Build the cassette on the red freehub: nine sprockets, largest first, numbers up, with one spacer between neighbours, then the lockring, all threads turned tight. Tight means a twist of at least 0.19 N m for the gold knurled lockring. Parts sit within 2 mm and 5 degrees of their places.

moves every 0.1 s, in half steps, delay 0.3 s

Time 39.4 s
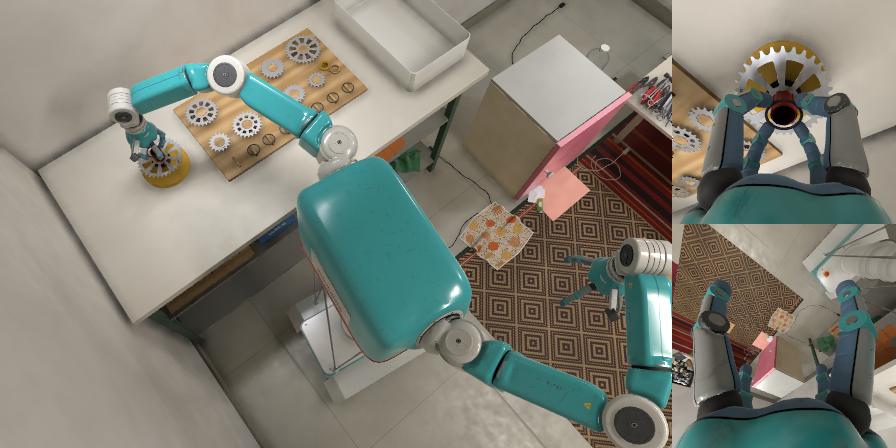C569 R640764314500600501453499588126t500427623i572500623m500572623r428500623e624723245 L362804430499600499432499427038t500526623i526500623m500474623r475500623e433739442

L500506500515500501500
L500506504
L499504506
L499500506
L500498504
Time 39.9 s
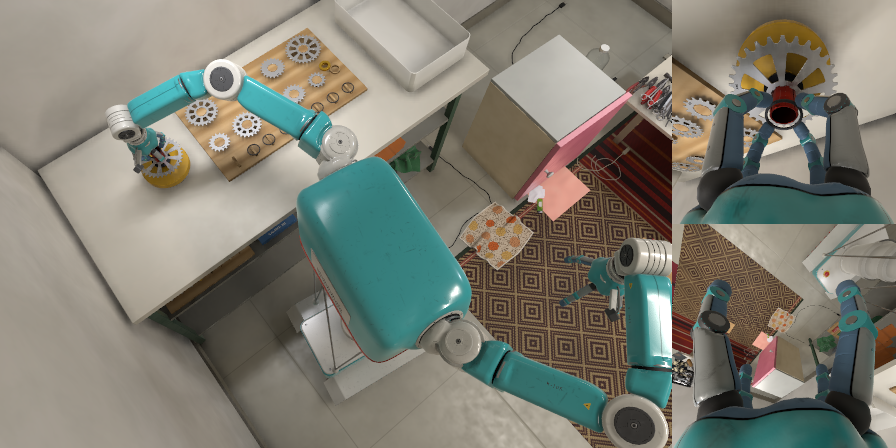C569 R640764314500600501453499588126t500427623i572500623m500572623r428500623e624723245 L362806430498598520432513428038t500526623i526500623m500474623r475500623e431738439

L500498504498500499500
L500500504489500499500
L500500504479500498500
L500500504473500500500
L498502504475500501500
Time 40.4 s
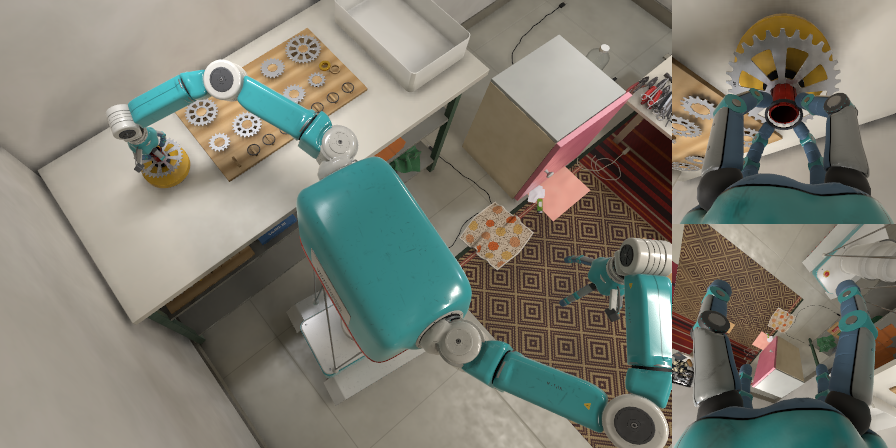C569 R640764314500600501453499588126t500427623i572500623m500572623r428500623e624723245 L362807432498598518432512428038t500526623i526500623m500475623r475500623e432739440

L499502502485500499500
L499500497
hold
hold
L500498500
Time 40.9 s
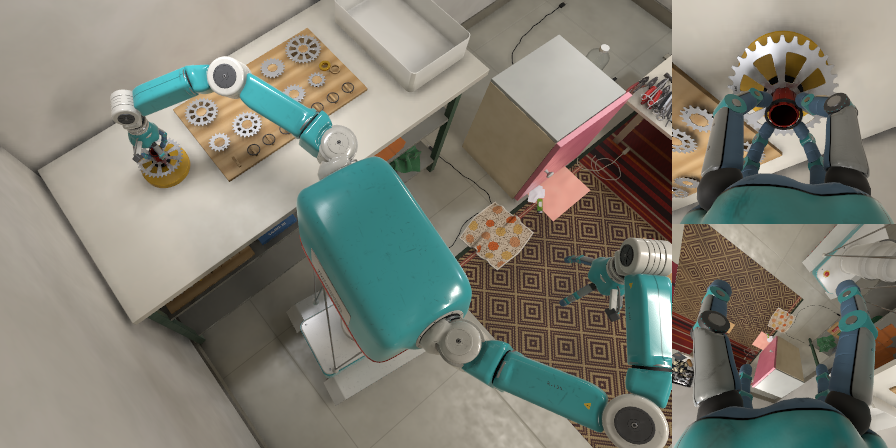C569 R640764314500600501453499588126t500427623i572500623m500572623r428500623e624723245 L362807432499600499432499427038t500526623i526500623m500475623r475500623e433740443

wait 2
L500500500
L500502500
L500506500
L500508500
L500510500
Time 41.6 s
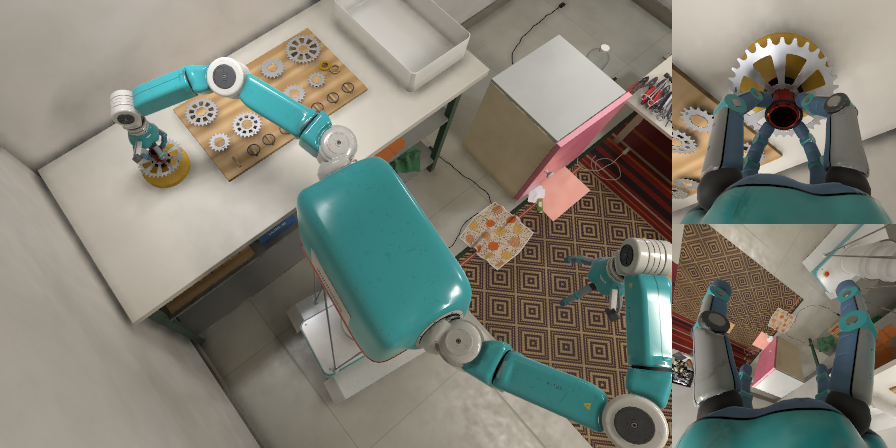C569 R640764314500600501453499588126t500427623i572500623m500572623r428500623e624723245 L362808432499600499432499427038t500526623i526500623m500475623r475500623e433740443

L501510498
L501510498
L500510500
L500512500
L500510500m501503499r502500499
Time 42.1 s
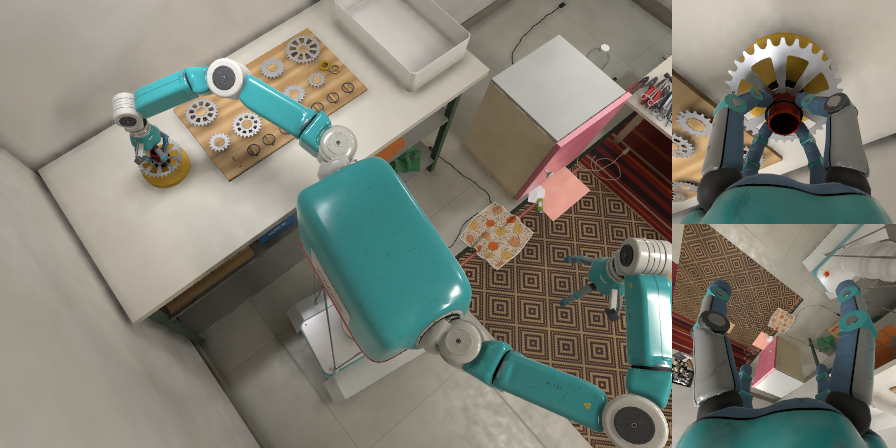C569 R640764314500600501453499588126t500427623i572500623m500572623r428500623e624723245 L362811432499600499432499427038t500526623i526500623m500475623r475500623e432741443

Lt500499500i499500500m500501500r501500500
L498500499t500501500i501500500m500499500r499500500
Lt500502500i502500500m500498500r498500500
Lt500504500i504500500m500497500r497500500
Lt500504500i504500500m500496500r496500500
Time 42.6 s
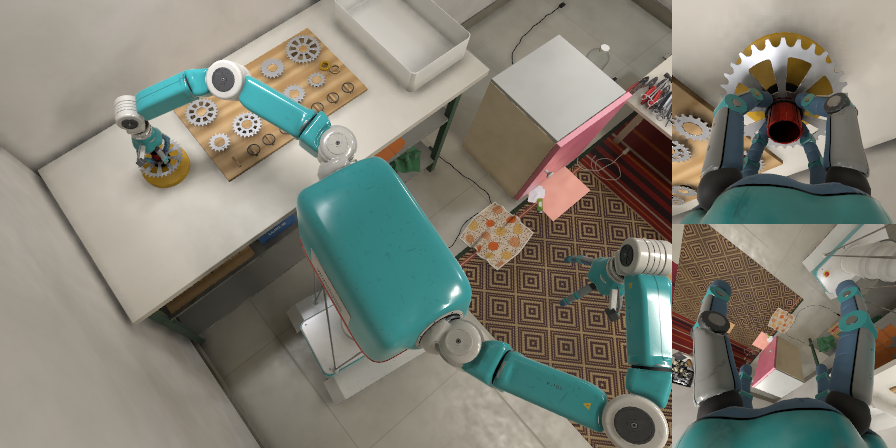C569 R640764314500600501453499588126t500427623i572500623m500572623r428500623e624723245 L362813432499600499432499427039t500526623i526500623m500474623r474500623e432742442

Lm500496500r496500500
hold
hold
hold
L500482500t500504500i504500500m500496500r496500500
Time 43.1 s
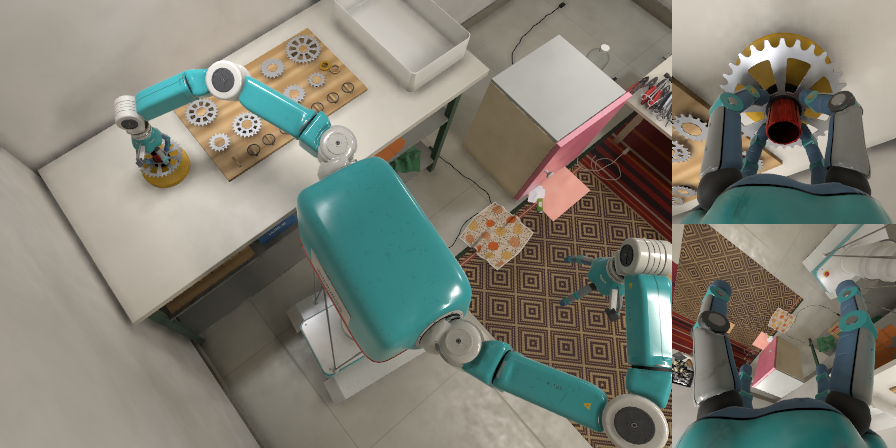C569 R640764314500600501453499588126t500427623i572500623m500572623r428500623e624723245 L362813432499600499432499427048t500531623i531500623m500469623r469500623e432742442

L500464500t500512500i512500500m500488500r488500500
L502448501t500520500i520500500m500480500r480500500
L507442508500502500500t500525500i526500500m500475500r475500500
L532454534500506500500t500526500i528500500m500473500r473500500
L557474560498508499500t500523499i526500498m500475498r475500498
L570488575498510499500t500516499m500483498r483500498
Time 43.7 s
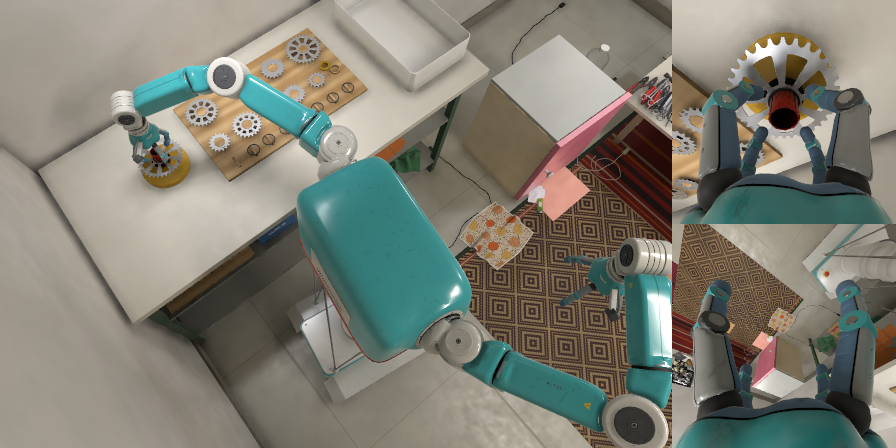C569 R640764314500600501453499588126t500427623i572500623m500572623r428500623e624723245 L362805432499600499432499427077t500546623i544500624m500455624r455500624e434739444

L572494576500512500500t500508499
L571498573501514498500t500503499
L571502573501516498500
L570506575500518500500e573512552
L568508574500518500500
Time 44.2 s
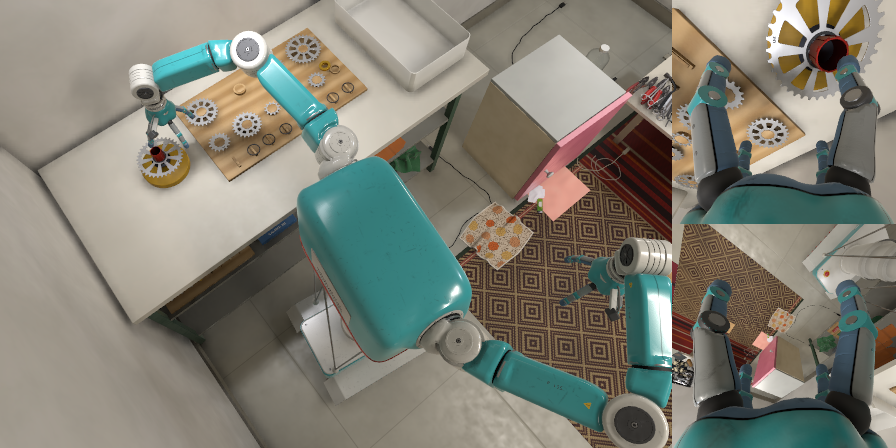C569 R640764314500600501453499588126t500427623i572500623m500572623r428500623e624723245 L381800451499600499424498435126t500574623i574500622m500426622r426500622e452737463

L569510572499518497500
L570510575501518498500
L570512575500518500500
L570512575500520500500
L569512572501520498500
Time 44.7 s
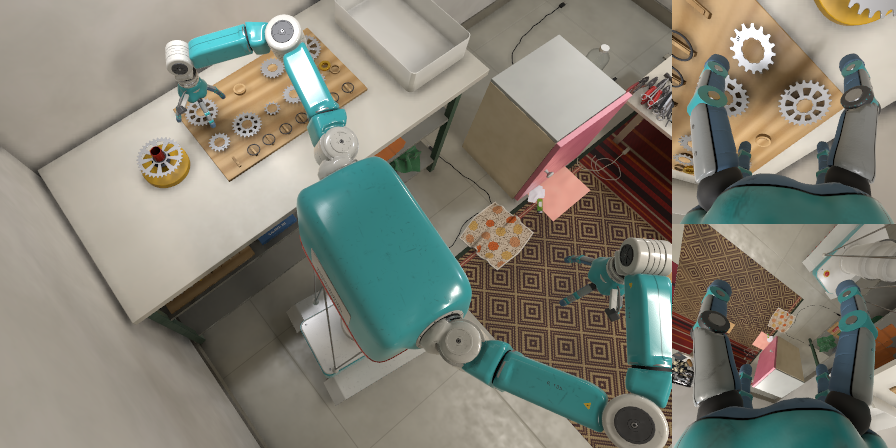C569 R640764314500600501453499588126t500427623i572500623m500572623r428500623e624723245 L398803470499600499415499447126t500575622i574500622m500426622r426500622e473740475

L569512572501520498500
L568514574500520500500
L568514574500520500500
L570514575500520500500e548512506
L568512574500518500500e547514504
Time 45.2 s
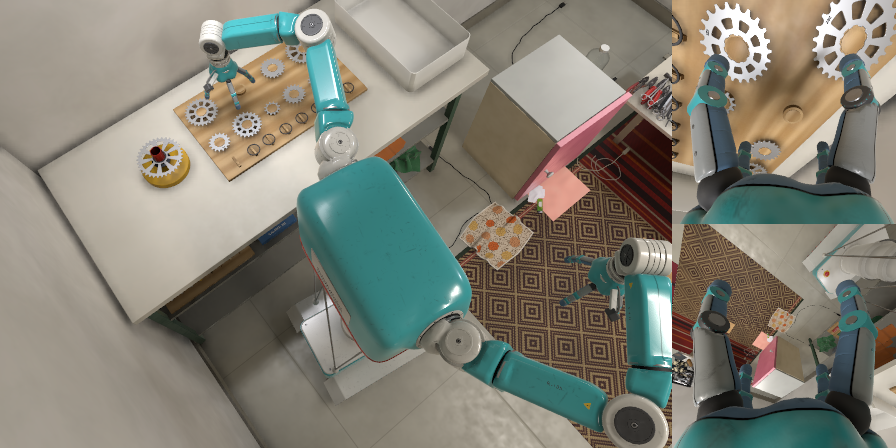C569 R640764314500600501453499588126t500427623i572500623m500572623r428500623e624723245 L418807491499600499407499464126t500575622i574500622m500426622r426500622e490741479

L569512572501518498500e539512502
L569510572501518498500e533510501
L569510572500518500500e530516502
L568510574500516500500
L570508575501516498500
